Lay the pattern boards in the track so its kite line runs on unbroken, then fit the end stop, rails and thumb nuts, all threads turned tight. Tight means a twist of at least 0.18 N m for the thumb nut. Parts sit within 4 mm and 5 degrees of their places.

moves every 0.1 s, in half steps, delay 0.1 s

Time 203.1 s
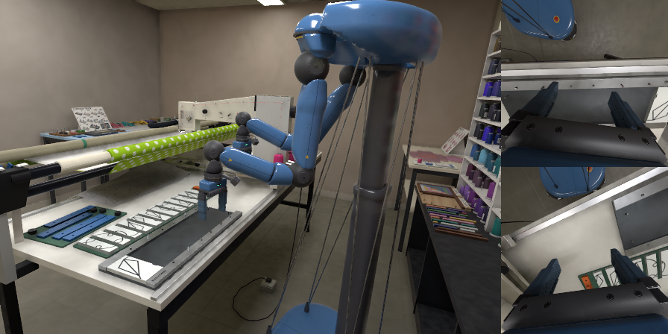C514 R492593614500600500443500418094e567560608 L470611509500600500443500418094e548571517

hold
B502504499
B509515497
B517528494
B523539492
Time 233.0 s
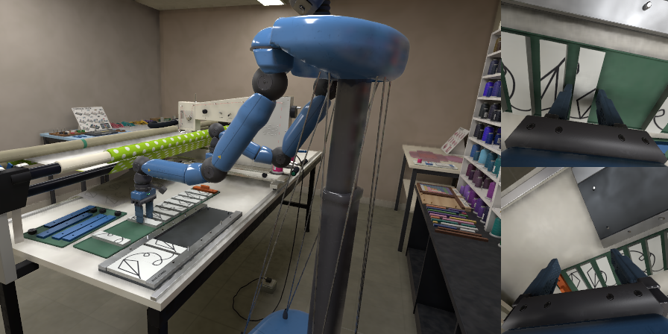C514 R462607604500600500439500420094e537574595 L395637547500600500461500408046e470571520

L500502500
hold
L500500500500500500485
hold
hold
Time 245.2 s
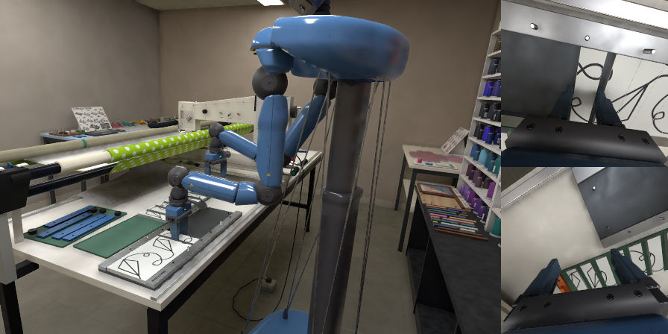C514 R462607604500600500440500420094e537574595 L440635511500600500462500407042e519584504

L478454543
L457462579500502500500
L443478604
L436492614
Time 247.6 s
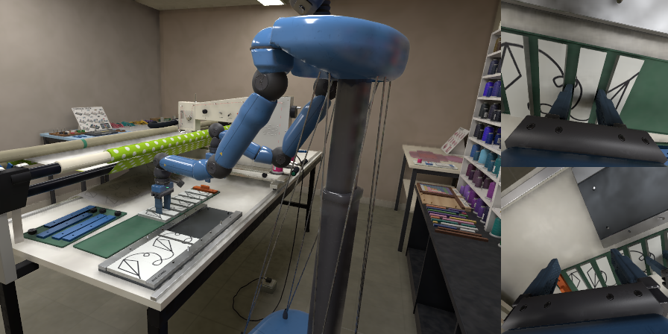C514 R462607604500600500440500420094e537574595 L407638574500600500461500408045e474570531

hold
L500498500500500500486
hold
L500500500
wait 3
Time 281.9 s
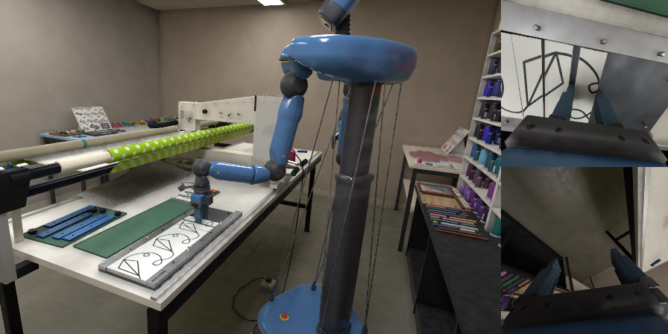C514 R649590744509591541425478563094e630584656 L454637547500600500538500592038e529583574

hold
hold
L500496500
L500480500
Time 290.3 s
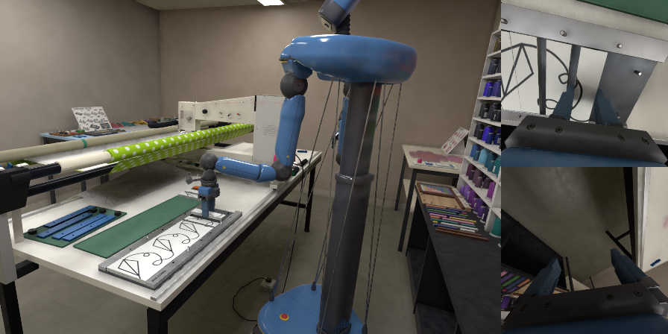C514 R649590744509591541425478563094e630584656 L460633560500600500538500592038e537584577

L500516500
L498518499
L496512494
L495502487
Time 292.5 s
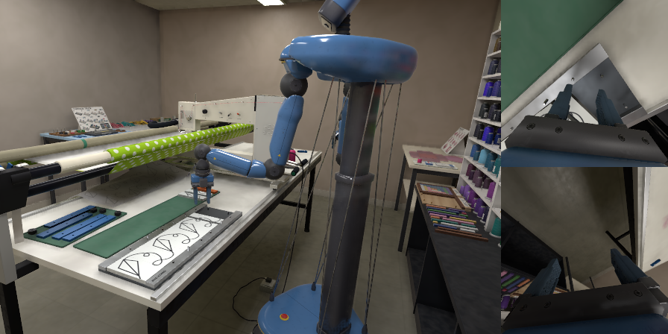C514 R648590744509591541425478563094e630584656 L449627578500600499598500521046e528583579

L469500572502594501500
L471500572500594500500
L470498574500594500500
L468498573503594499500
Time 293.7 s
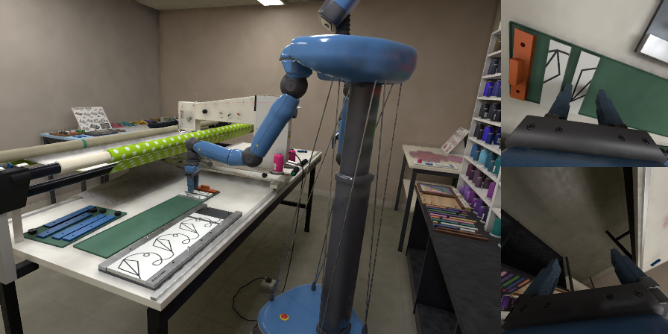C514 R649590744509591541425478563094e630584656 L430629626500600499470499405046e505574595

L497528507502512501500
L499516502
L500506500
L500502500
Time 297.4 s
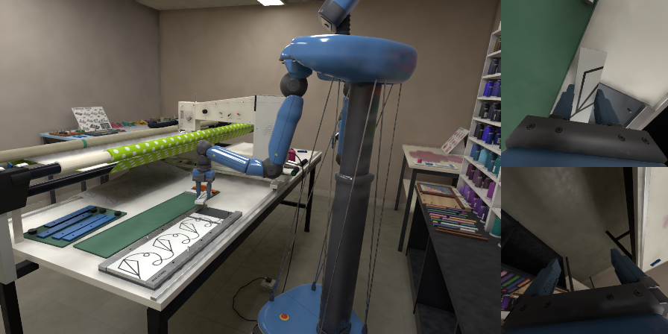C514 R649590744509591541425478563094e630584656 L450626591500600500600500496038e527583581

L537502440500402500500
L536500437500402500500
L535500439498406499500
L532506444498416499500
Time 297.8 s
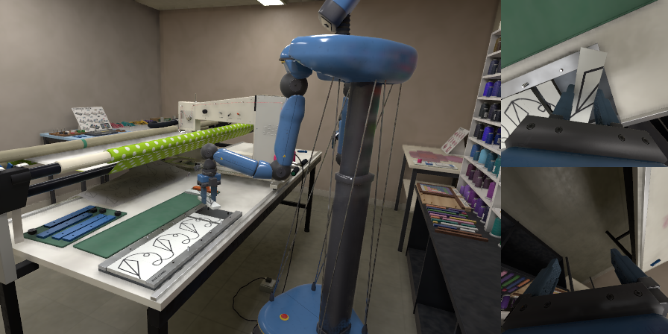C514 R648590744509591541425478563094e630584656 L458626577500600500576500565038e536584579

L527512455500430500500
L517520473500454500500
L509528486498478499500
L503522495
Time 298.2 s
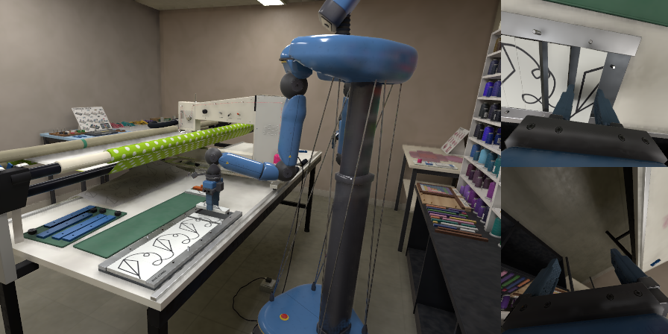C514 R649590744509591541425478563094e630584656 L463631569500600500539500592038e542584579

L500510500
L500504500500500500500
L500500500
hold
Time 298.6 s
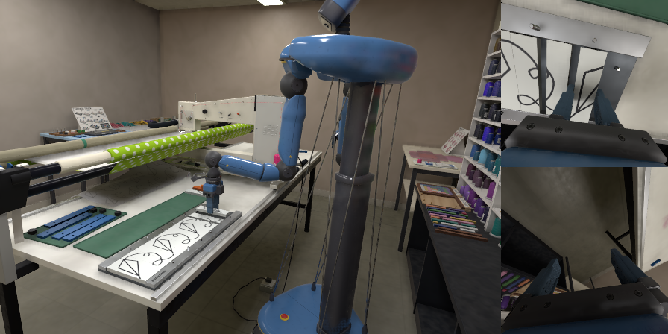C514 R648590744509591541425478563094e630584656 L463633569500600500538500592038e542584579

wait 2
L500502500
L500504500
L500506500
L500510500
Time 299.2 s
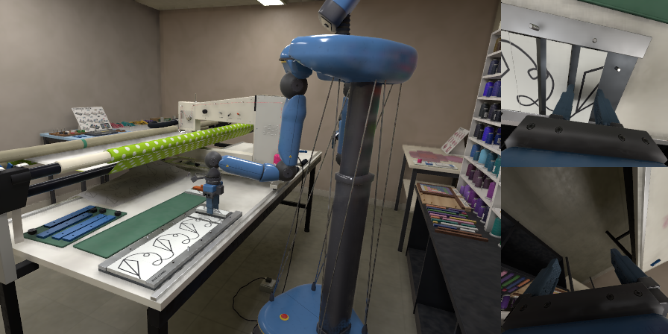C514 R648590744509591541425478563094e630584656 L463633569500600500538500592038e542584579

L500516500
L500518500
L498512495
L495504487
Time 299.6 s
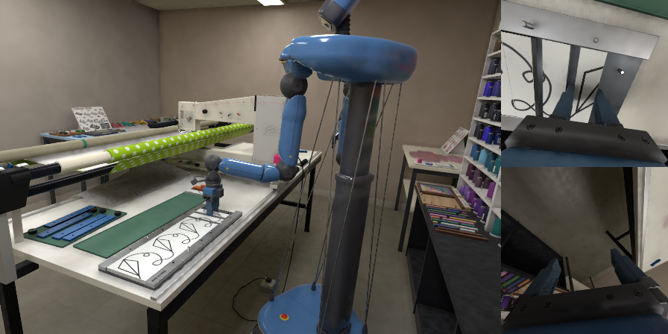C514 R649590744509591541425478563094e630584656 L463637569500600500538500592038e542584579

L494500484
L494500484
hold
hold
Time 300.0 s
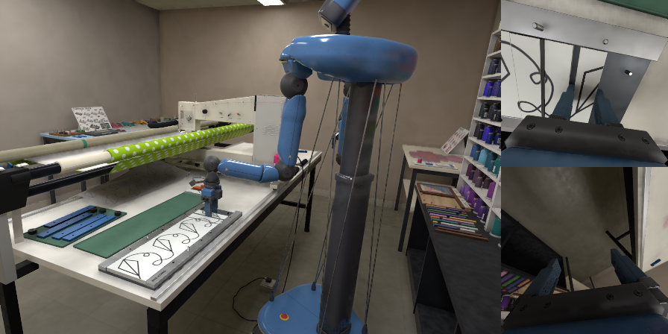C514 R649590744509591541425478563094e630584656 L462637565500600500538500592038e541584578

hold
L500500500500500500510
L500500500500500500504
hold
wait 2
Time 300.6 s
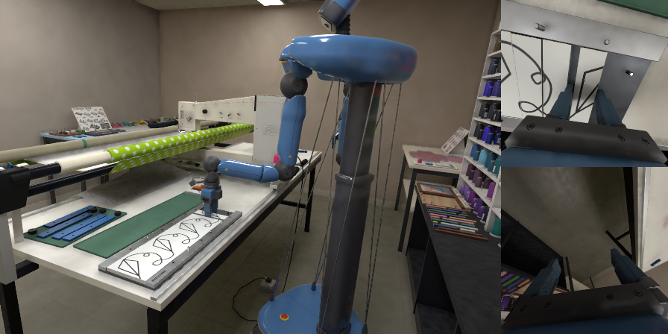C514 R649590744509591541425478563094e630584656 L462637565500600500538500592048e540584578

hold
hold
L500498500492500503500
L500496500484500506500
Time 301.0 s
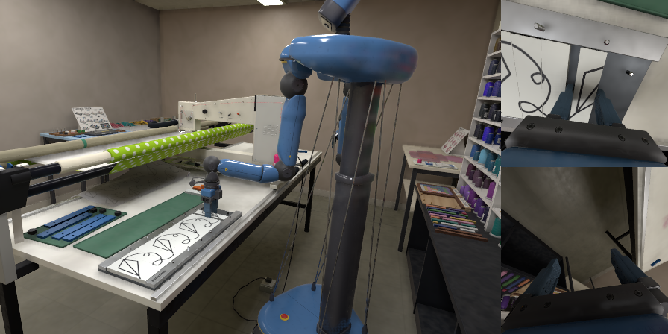C514 R648590744509591541425478563094e630584656 L462637565500600499538501592042e540584578

L502494501478500510500
L502494501475500511500
L500494500479500508500
L498494499484500506500
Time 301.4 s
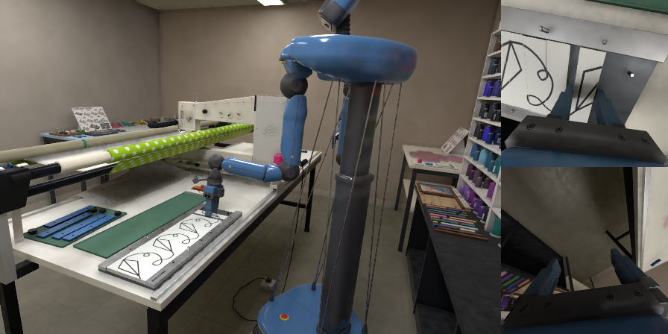C514 R649590744509591541425478563094e630584656 L462636566493598483537519591042e545584579

L498498495
L496500489
L495500487
L495500487
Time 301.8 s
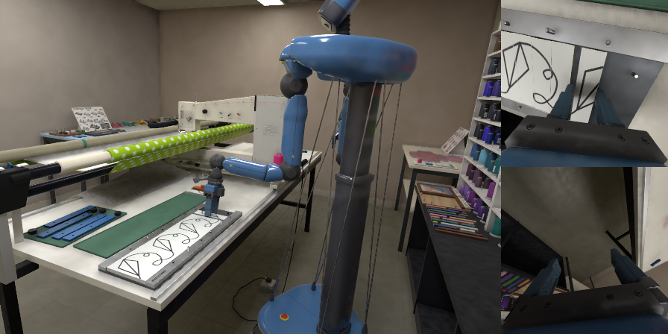C514 R649590744509591541425478563094e630584656 L461635564491597478537524590042e546584579

L496500489
hold
hold
L500500500
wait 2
L502484501
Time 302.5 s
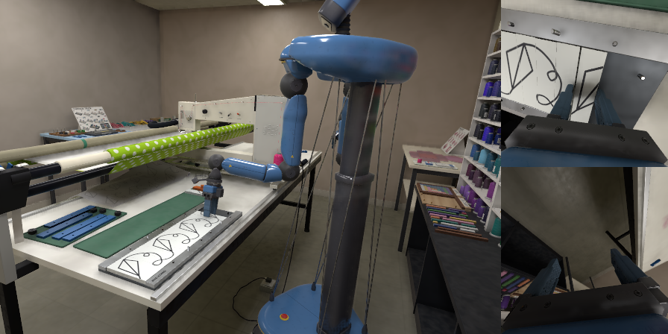C514 R649590744509591541425478563094e630584656 L461636562491597478537524590042e545584579

L502470505503500499500
L503470508514500493500
L502474510527504488500
L494476526528522487500
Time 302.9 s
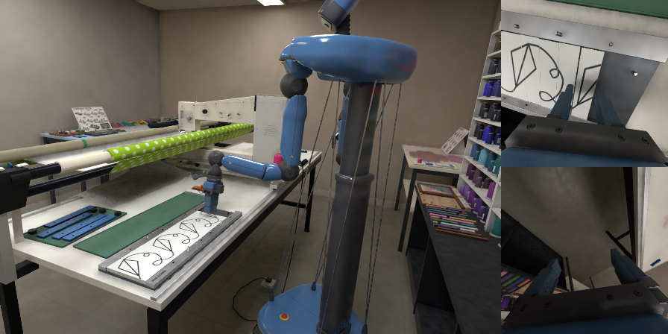C514 R649590744509591541425478563094e630584656 L461630564494599485538516591042e542584579

L488482545523546489504
L479490563513572491500
L474496576504588495500
L472498580500594500500
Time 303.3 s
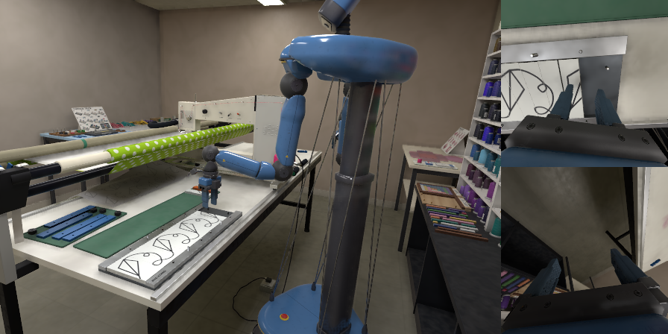C514 R648590744509591542425478563094e630584656 L459627573500600500567500574042e537584578

L472500580502596501500
L472500580502596501500
L471500581500598500500
L471500581500598500500
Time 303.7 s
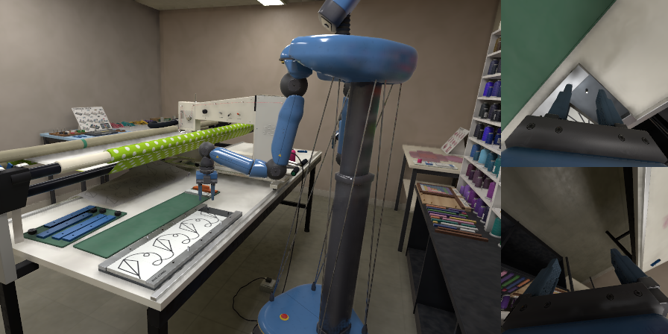C514 R649590744509591541425478563094e630584656 L452627591500600500599500510046e530584581

L472498580503596499500
L472498580503596499500
L472500580502596501500
L472500580502596501500
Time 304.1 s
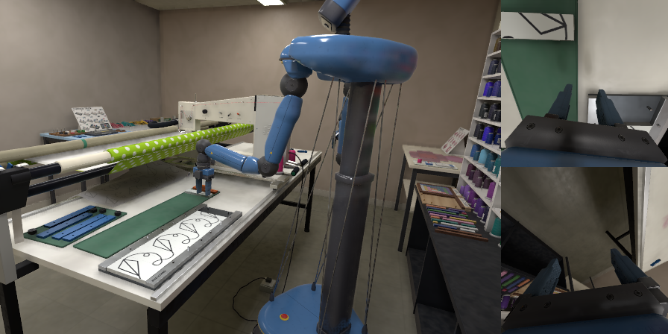C514 R648590744509591541425478563094e630584656 L446627609501600500579499439046e521581586

L471498581500596500500
L472498580500596500500
L470500579502596501500
L473508571502586501500
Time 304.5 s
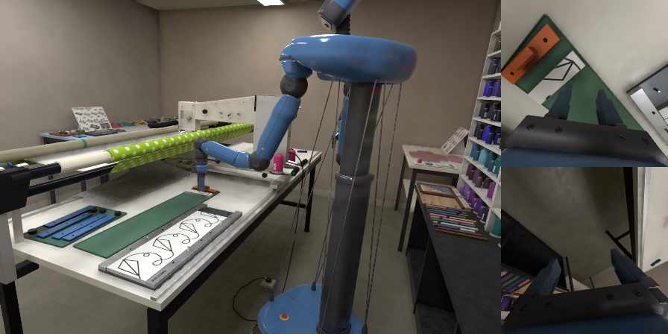C514 R649590744509591541425478563094e630584656 L440627627500600499517499402046e512578594

L478516561502574501500
L487526538500548500500
L494530517500522500500
L499522506502508501500
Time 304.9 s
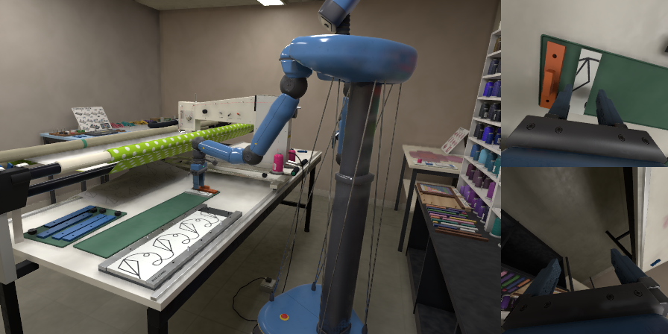C514 R648590744509591541425478563094e630584656 L435631640500600499464500407046e505573601

L500512500
hold
hold
hold
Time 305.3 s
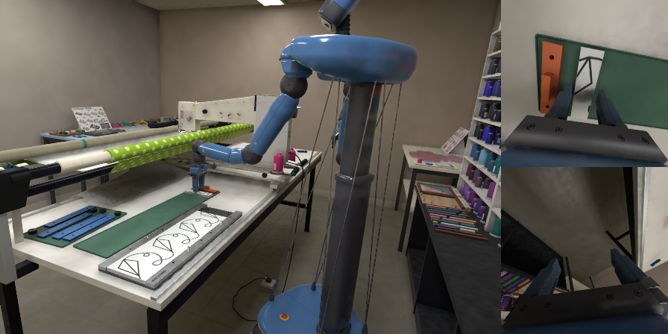C514 R649590744509591541425478563094e630584656 L435634641500600500460500408046e504573601

L503510499
L503520499
L501520498
L500516500
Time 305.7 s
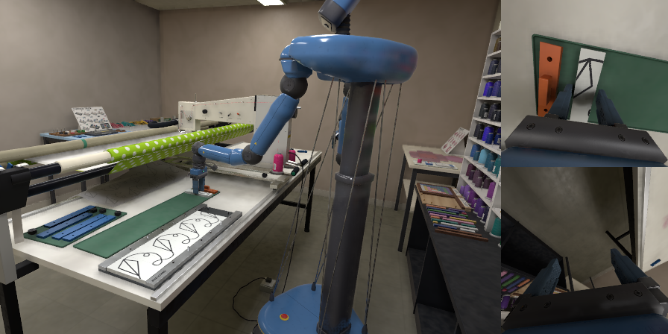C514 R649590744509591541425478563094e630584656 L435637641500600500461500408046e505573601

L500510500
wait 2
L500498500500500500485
L500500500
hold
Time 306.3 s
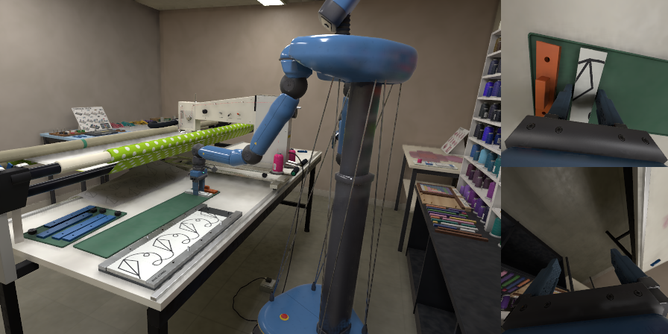C514 R649590744509591541425478563094e630584656 L435639641500600500461500408046e504573601

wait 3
L500500500500500500492
hold
hold
L500478500
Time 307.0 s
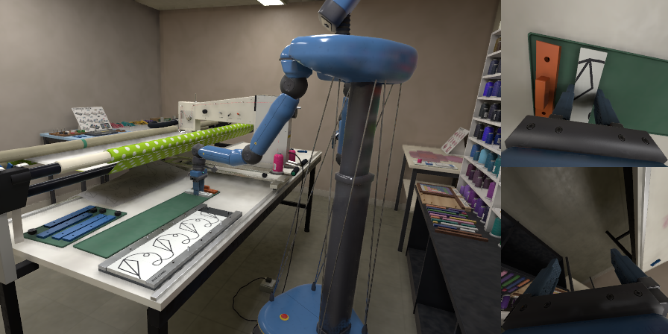C514 R649590744509591541425478563094e630584656 L435639641500600500461500408038e504573601

L502456496500496500500
L508440482500476500500
L517436464500452500500
L525458446500428500500
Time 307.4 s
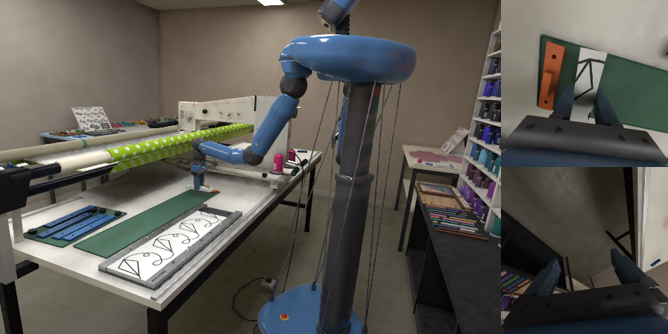C514 R648590744509591541425479563094e630584656 L436629638500600500473500404038e506574600

L531488433499410497500
L533502429499404497500
L533502429500404500500
L533502429500404500500
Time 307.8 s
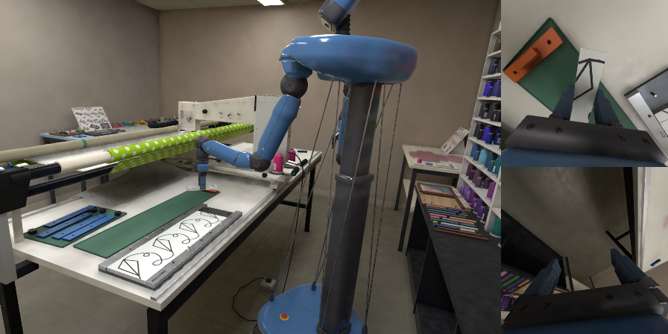C514 R649590744509591541425478563094e630584656 L443626623500600500539500408038e514578592

L533500429498402499500
L533500429498402499500
L535502430500404500500
L533502429500402500500
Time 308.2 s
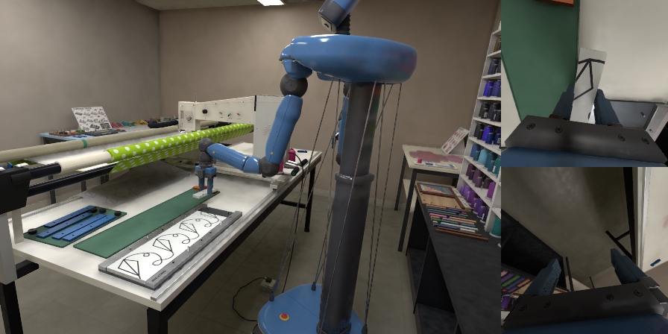C514 R649590744509591541425478563094e630584656 L450626608500600500591500460038e524582585

L532500431498402499500
L532500431498404499500
L533502429500404500500
L533502429500404500500
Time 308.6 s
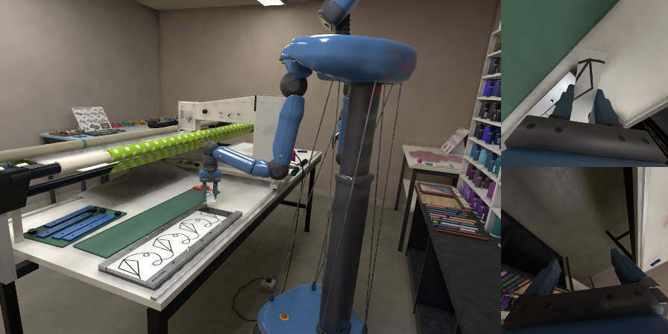C514 R648590744509591541425478563094e630584656 L457626592500600501594500533038e534584581

L532502431498406499500
L529504438498414499500
L525510450498428499500
L515522467498454499500
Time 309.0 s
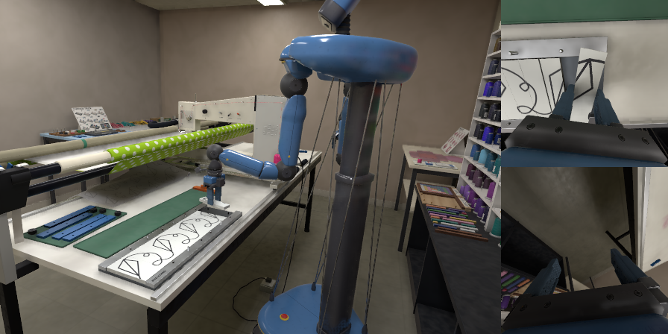C514 R649590744509591541425478563094e630584656 L464627577500600501552499585038e542584579

L507528485500478500500
L502522496
L501510498
L500504500
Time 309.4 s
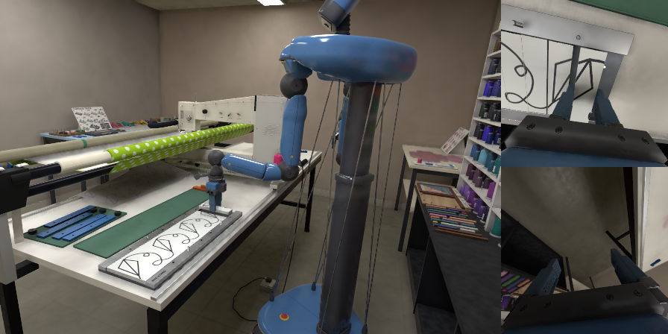C514 R648590744509591541425478563094e630584656 L466632574500600501538499592038e544584579

L500500500
hold
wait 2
L500502500
L499504502
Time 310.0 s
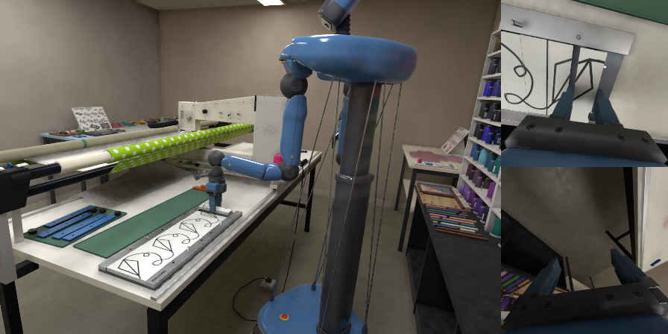C514 R649590744509591541425478563094e630584656 L466633574500600501538499592038e545584579

L500506500
L500508500
L500516500
L500520500
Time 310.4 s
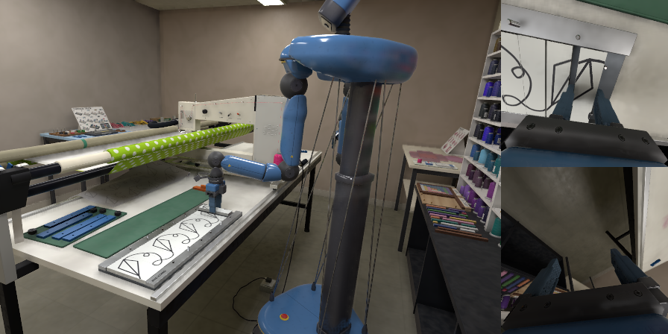C514 R648590744509591541425478563094e630584656 L465634574500600501538499592038e545584579

L500512500
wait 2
L500500500500500500510
L500500500500500500504
L500500500497500501500
